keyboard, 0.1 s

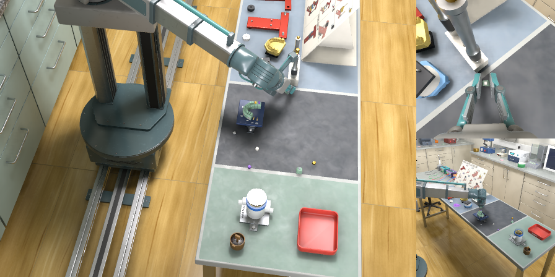R 252 1484 1320, 45 78 44, 70 0 -71, 17. Base. Camera 2367, -1 80 60, 100 1 0

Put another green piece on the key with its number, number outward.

> r3 x1
